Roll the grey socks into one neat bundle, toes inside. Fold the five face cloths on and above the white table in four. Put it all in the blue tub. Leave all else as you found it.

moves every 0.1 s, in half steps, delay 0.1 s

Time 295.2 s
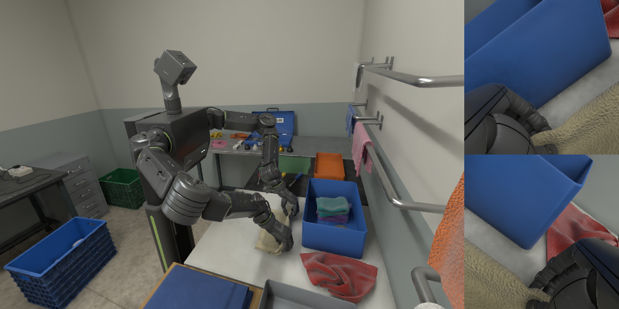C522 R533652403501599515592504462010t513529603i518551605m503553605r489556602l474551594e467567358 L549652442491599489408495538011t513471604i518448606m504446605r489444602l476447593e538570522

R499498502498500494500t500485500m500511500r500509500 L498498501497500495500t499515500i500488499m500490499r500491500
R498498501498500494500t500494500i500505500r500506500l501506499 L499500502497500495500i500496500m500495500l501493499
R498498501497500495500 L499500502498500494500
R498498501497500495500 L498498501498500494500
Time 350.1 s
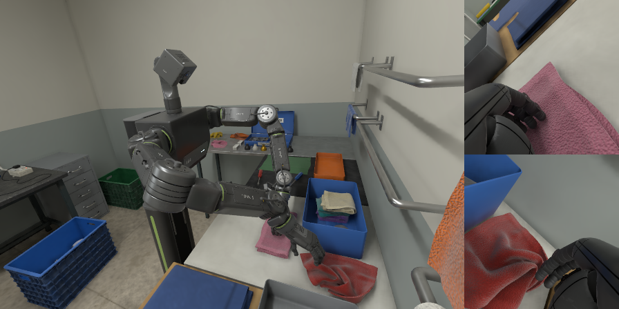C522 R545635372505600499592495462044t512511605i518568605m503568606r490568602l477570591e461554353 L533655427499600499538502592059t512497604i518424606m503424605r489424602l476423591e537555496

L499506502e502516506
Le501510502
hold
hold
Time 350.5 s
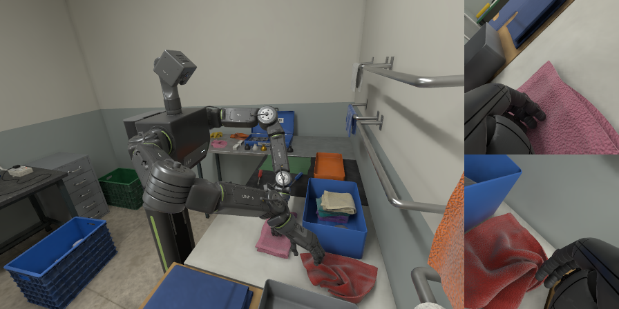C522 R544634372505600498592495462044t512511605i518568605m503568606r490568602l477570591e461554353 L533656427499600499538502592060t512497604i518424606m503425605r489424602l476423591e537556497

hold
Lt500497500i500502500m500503500r500503500l500503501
Lt500495500i500504500m500505500r500505500l500505501
Lr500505500
Lt500495500i500505500m500505500r500505500l500504500
Lt500495500i500505500m500505500r500505500l500503500
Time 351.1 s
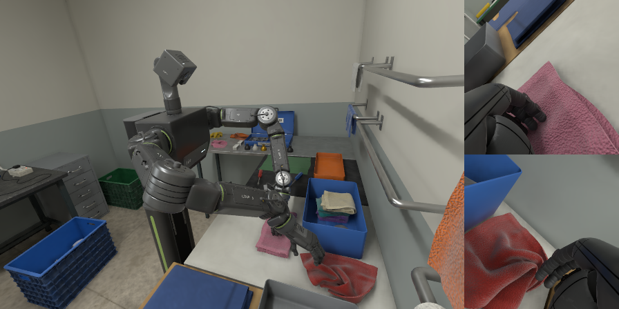C522 R544635372505600499592495462044t512511605i518568605m503568606r490568602l477570591e461554353 L533656427499600499538502592055t512495604i518427605m503428605r489428602l477428592e537557497

Lt500495500m500505500r500505500l500504500
Lt501495500i500505500m500505500r500505500l500504500
Lt501495500i500505500m500505500r500505500
Lt500495500i500505500m500505500r500505500l500503500
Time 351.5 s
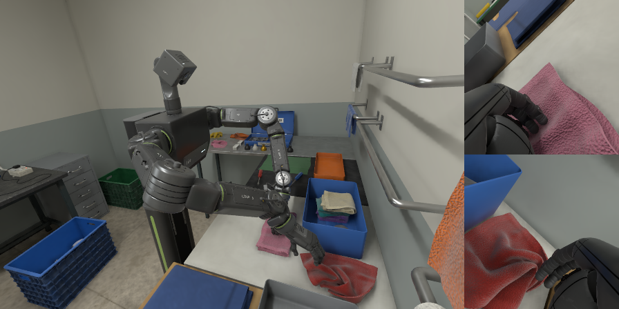C522 R544635372505600499592495462044t512511605i518568605m503568606r490568602l477570591e461554353 L533656427499600499538502592047t512492604i518431605m503433605r489434602l477432592e537557497

Lt500495500i500505500m500505500r500505500l500503500
Lt500495500i500505500m500505500r500505500l500504500
Lt500495500i500505500m500505500r500505500
Lt500495500i500506500m500504500r500505500l500504500
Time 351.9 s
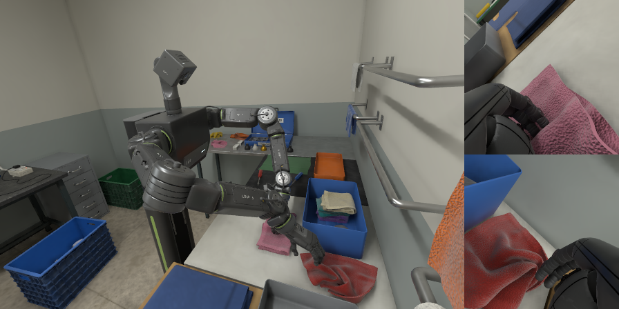C522 R544634372505600499592495462044t512511605i518568605m503568606r490568602l477570591e461554353 L533656427499600499538502592037t512488604i518437605m503438605r489440602l477436592e537557497

Lt500495500i500506500m500504500r500505500l500504500
Lt500495500i500506500m500504500r500505500l500504500
Lt500495500i500506500m500504500r500505500l500505500
Lt501495500i500506500m500504501r500505500l500505500
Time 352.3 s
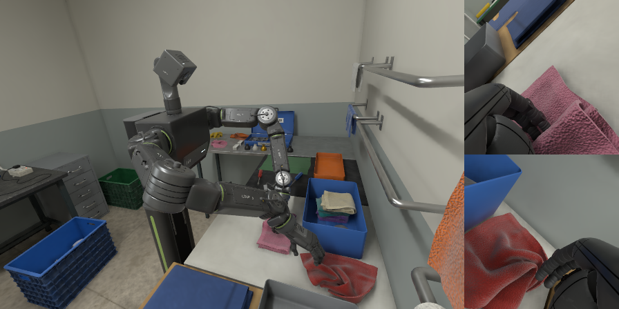C522 R544634372505600499592495462044t512511605i518568605m503568606r490568602l477570591e461554353 L533656427499600499538502592028t512484604i518443606m503443605r489446602l477441592e537557497

Lt501495500i500507500m500504501r500505500l500506500
Lt500494500i500507499m500504500r500505500l500506500
Lt500494500i500508499m500505500r500505500l500506500
Lt500494500i500507499m500505500r500505500l500506500
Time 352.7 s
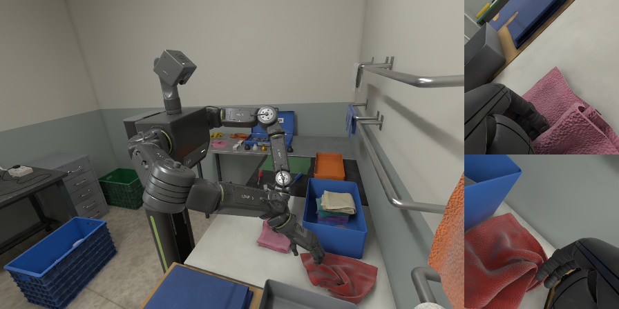C522 R544634372505600499592495462044t512511605i518568605m503568606r490568602l477570591e461554353 L533656427499600499538502592018t512480605i518449606m503448605r489451602l477448592e537557497

Lt500493500i500506500m500505500r500505500l500506500
Lt500494499i500507499m500505500r500506500l500506500
Lt500497499i500508498m500506499r500506500l500506499
R501500502 Li500508498m500506500l500505499
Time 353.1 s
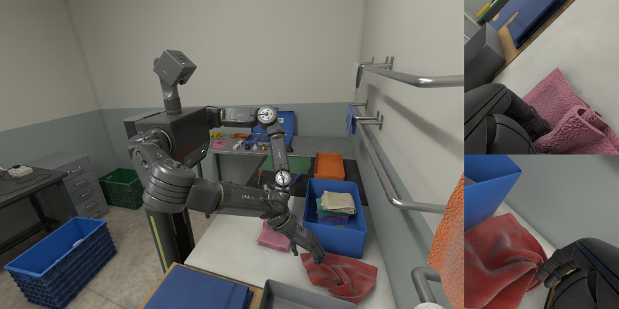C522 R544634372505600498592495462044t512511605i518568605m503568606r490568602l477570591e461554353 L533656427499600499538502592012t512478606i518454607m503453606r489457603l477455592e537556497

Li499503499m500506499
Lm500506499
Lt501489498i499504498m500502498
Lt502482496i499508497m501503498
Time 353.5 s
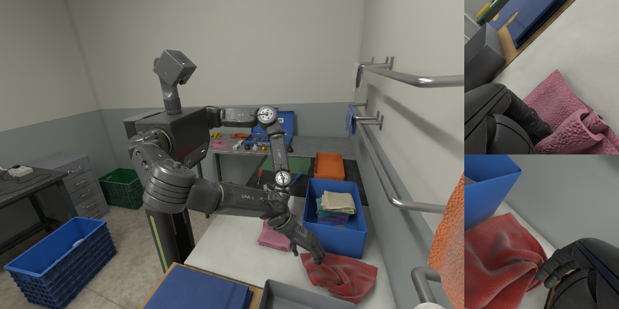C522 R545635372505600499592495462044t512511605i518568605m503568606r490568602l477570591e461554353 L532656427499600499538502592010t512480605i518456606m503458606r489461603l477460591e537556497

Lt502476493i499511496m501505497
Lt502476492i499511495
Lt502477493i499512495
Lm501506497
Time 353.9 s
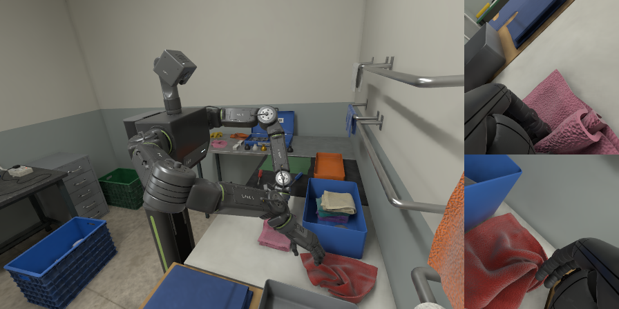C522 R545635372505600498592495462044t512511605i518568605m503568606r490568602l477570591e461554353 L533656427499600499538502592007t512477605i518458605m503457606r489461603l477460591e537556497

Lt502477493
L499504502t502476492i496511495m501508497
hold
hold
Li500512495
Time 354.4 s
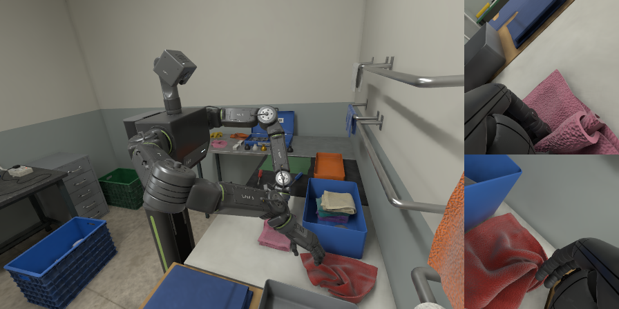C522 R545635372505600498592495462044t512511605i518568605m503568606r490568602l477570591e461554353 L533656427499600499538502592006t512477605i517458605m504458606r489461603l477460591e537556497

hold
hold
Lt502475492
hold
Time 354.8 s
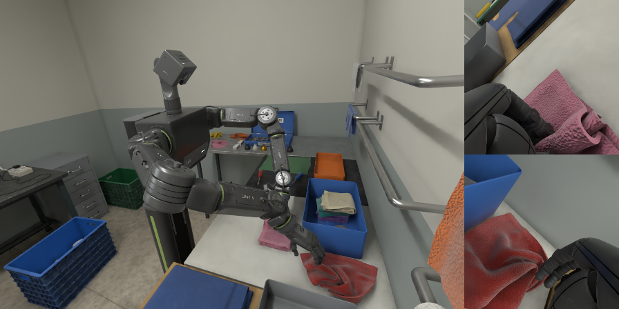C522 R545635372505600498592495462044t512511605i518568605m503568606r490568602l477570591e461554353 L533656427499600499538502592006t513477605i522460605m504458606r489461603l477460591e537556497

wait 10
L499500502498498501500
L499496504496494501500
L499488504494488502500
L499480504492484502500m500508496
L500470506490482503500
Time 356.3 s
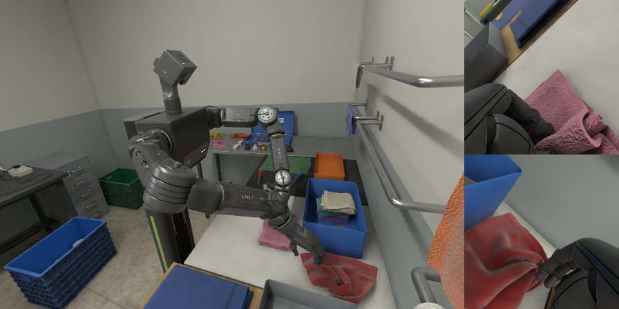C522 R545635372505600499592495462044t512511605i518568605m503568606r490568602l477570591e461554353 L533655427499600497536503593006t513477605i522460605m504458606r489461603l477460591e537556498

L500464506488480503500
L500458508488478503500
L501454510488476503500
L501450510490474503500
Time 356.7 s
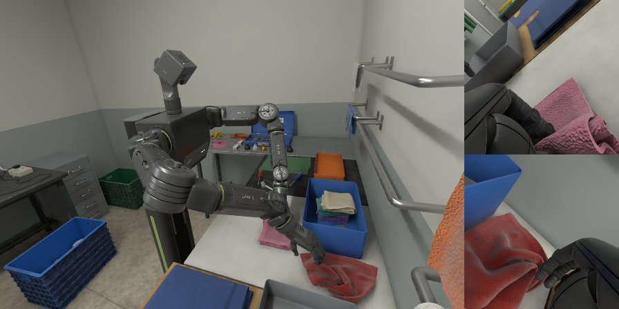C522 R545635372505600499592495462044t512511605i518568605m503568606r490568602l477570591e461554353 L533650428498600492525509596005t512477605i522459605m504458606r489460603l477460591e538554504

L501448512492470502500
L504442514494464502500
L504438515496458499500
L507432519498454501500
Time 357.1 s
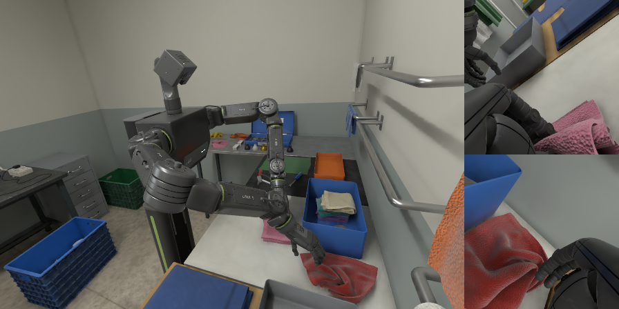C522 R545635372505600499592495462044t512511605i518568605m503568606r490568602l477570591e461554353 L534642429499599487509513599005t512477605i522459605m504458606r489460603l477460591e539549511

L508428523500454500500
L509426527500454500500
L512424528500454500500
L512424530502454501500e484440525
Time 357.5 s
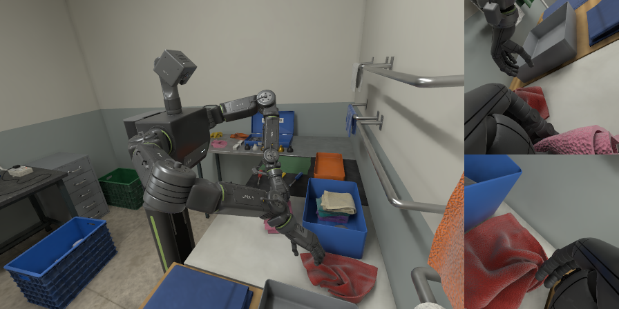C522 R545635372505600499592495462044t512511605i518568605m503568606r490568602l477570591e461554353 L535631432502599486484514598005t511477605i522460605m504458606r489460603l477460591e538540516

L514422529502454501500e483444529
L517420531505456503500e483452536
L520418534505456503500e480454543
L522416536507458504500e481464546
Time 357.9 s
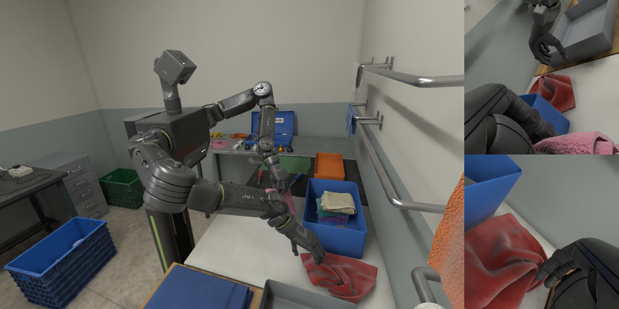C522 R545635372505600499592495462044t512511605i518568605m503568606r490568602l477570591e461554353 L538618437505599488459513590005t510477605i522460605m504458606r489460603l477460591e535531521

L525418539507458504500e481472546
L527424540507458504500e485486545
L532432541507458504500e488494547
L540438541508458506500e491498542
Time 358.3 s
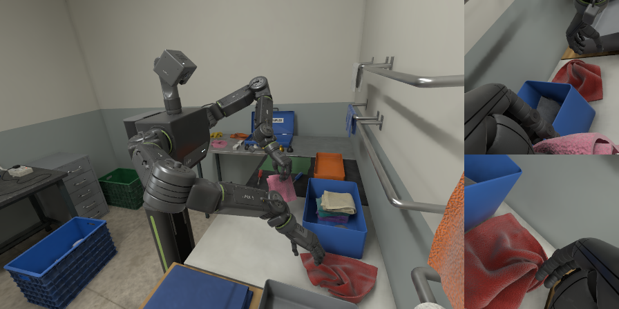C522 R545635372505600499592495462044t512511605i518568605m503568606r490568602l477570591e461554353 L542605443505600492439509578005t509477605i522460605m504458606r489460603l477460591e532525530

L549446543508460508500e491504538
L561452542508462508500
L571458539507464511500
L577466533507466511500
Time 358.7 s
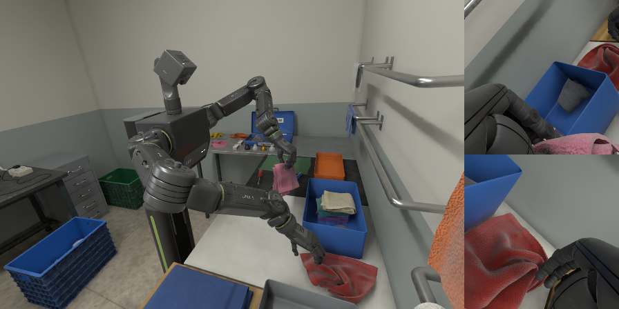C522 R545635372505600498592495462044t512511605i518568605m503568606r490568602l477570591e461555353 L550596449502600498422503563005t509477605i521460605m504458606r489460603l477460591e531525536

L580476526507468511500
L584486519509474510500
L586494512507480511500
L588498505507484511500t506475492
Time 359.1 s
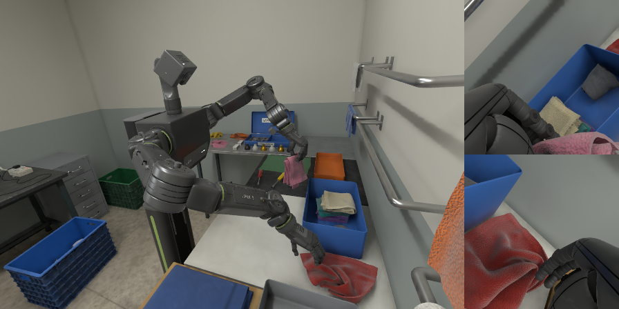C522 R545635372505600498592495462044t512511605i518568605m503568606r490568602l477570591e461555353 L563592454496600501412496548005t508477605i521461605m504458606r489460603l477460591e530525537

L587500499505486511500e517512454
L579502495505488511500
L570504490505490511500
L561514488505494511500
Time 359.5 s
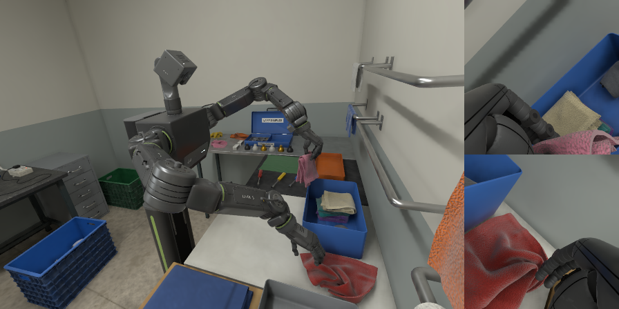C522 R545635372505600498592495462044t512511605i518568605m503568606r490568602l477570591e461554353 L577592454489599504409488541005t508477605i521461605m504458606r489460603l477460591e533527531

L554522485505496511500
L548530487505498511500
L538536488505500509500
L527538491505500509500
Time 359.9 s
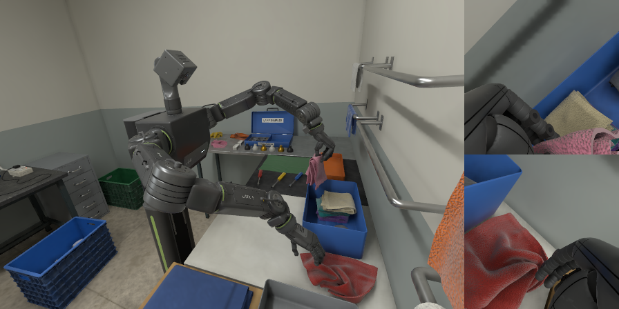C522 R545635372505600498592495462044t512511605i518568605m503568606r490568602l477570591e461554353 L586595452482598507409480537005t508477605i521461605m504458606r489460603l477460591e535531523

L514538496505500511500
L506538498505500511500
L500536500505500511500
L498536501505500511500
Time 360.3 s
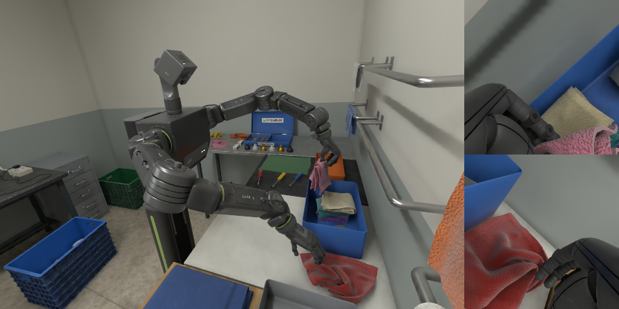C522 R545635372505600498592495462044t512511605i518568605m503568606r490568602l477570591e461554353 L590601451476596510411474537005t508477605i521461604m504458606r489460603l477460591e537537517

L495534503505498509500
L495528503504500507500
L493522504503500505500
L495512503501500504500
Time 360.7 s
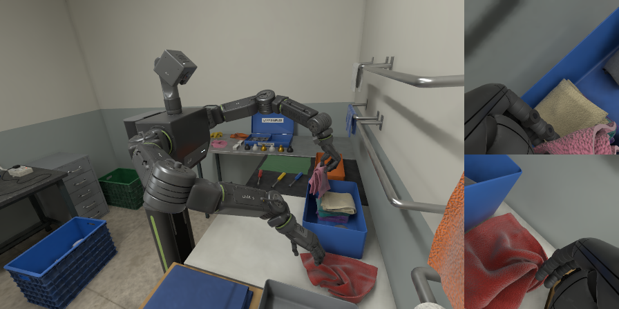C522 R545635372505600498592495462044t512511605i518568605m503568606r490568602l477570591e461554353 L589607451470595512412468536005t508477605i521461604m504458606r489460603l477460591e538541515

hold
hold
hold
hold
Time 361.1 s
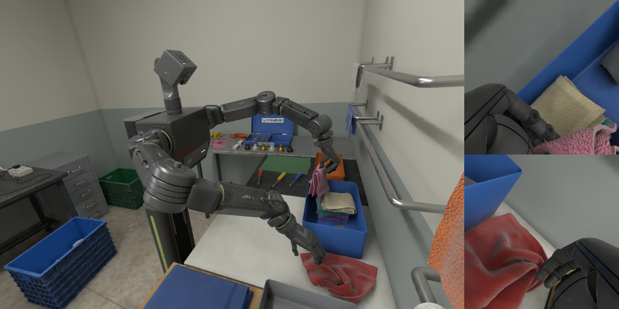C522 R545635372505600498592495462044t512511605i518568605m503568606r490568602l477570591e461554353 L589608451469594513413466536005t508477605i521461604m504458606r489460603l477460591e538542514

hold
hold
hold
hold
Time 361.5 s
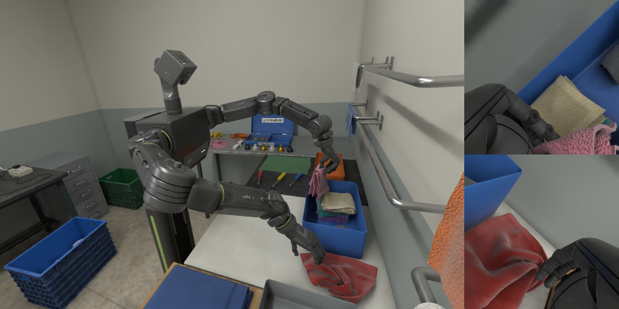C522 R545635372505600498592495462044t512511605i518568605m503568606r490568602l477570591e461554353 L589608451469594513413466536005t508477605i521461604m504458606r489460603l477460591e538542514

hold
hold
hold
hold
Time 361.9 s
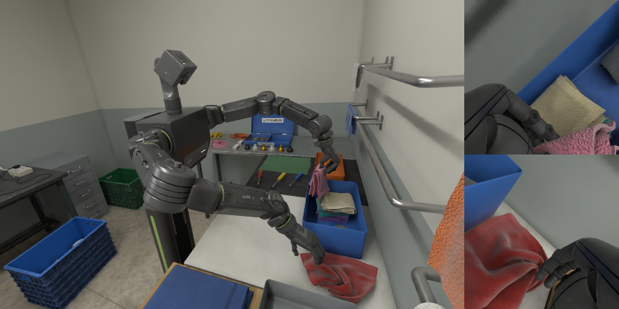C522 R545635372505600498592495462044t512511605i518568605m503568606r490568602l477570591e461554353 L589608451469594513413466536005t508477605i521461604m504458606r489460603l477460591e538542514

hold
hold
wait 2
L494500500504498501500e498496484
L490500501507494502500
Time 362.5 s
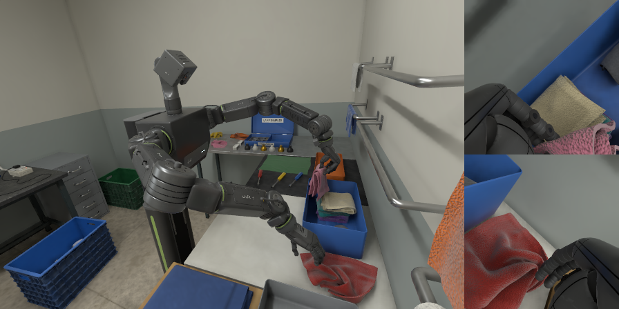C522 R545635372505600498592495462044t512511605i518568605m503568606r490568602l477570591e461554353 L589608451469594513413466536005t508477605i521461604m504458606r489460603l477460591e538542514

L487502499513490503500
L485506498515488502500
L482514496519486503500
L484520496521484503500
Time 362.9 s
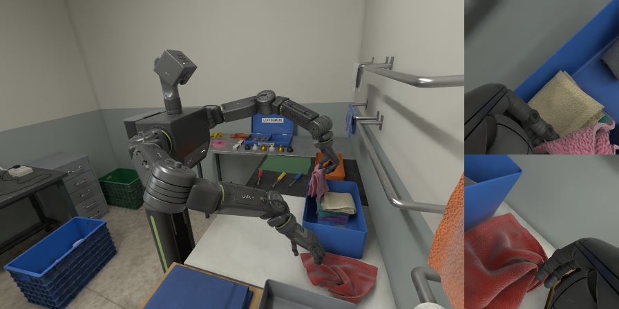C522 R545635372505600498592495462044t512511605i518568605m503568606r490568602l477570591e461554353 L588609451467593516412463530005t508477605i521461604m504458606r489460603l477460591e538541511

L488524495521484501500
L497524495518486499500
L511520493512492497500
L524514489505496495500
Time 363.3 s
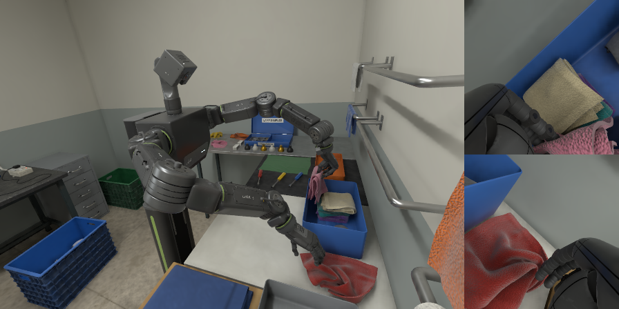C522 R545635372505600498592495462044t512511605i518568605m503568606r490568602l477570591e461554353 L586613450464590524410460519005t508477605i521461604m504458606r489460603l477460591e537542504

L536510486500500494500
L540510485500502492500
L540510485497502490500
L538514486497504488500
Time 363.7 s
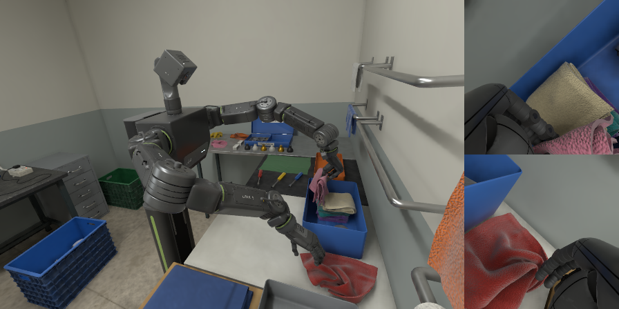C522 R545635372505600498592495462044t512511605i518568605m503568606r490568602l477570591e461554353 L591615448467591525409462517005t508477605i521461604m504458606r489460603l477460591e537547498

L536516488496504486500
L535518491496504486500
L533520491496504486500
L531522492494504487500
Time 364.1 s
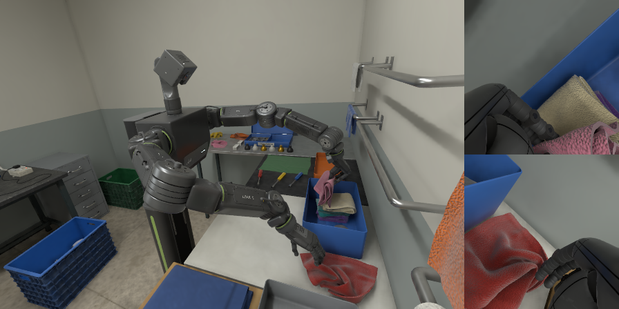C522 R545635372505600498592495462044t512511605i518568605m503568606r490568602l477570591e461554353 L598618445473593524407468519005t508477605i521461604m504458606r489460603l477460591e535552492

L527526493494506485500m500509496
L526528495493506483500
L522532496493506481500
L518532497490506480500
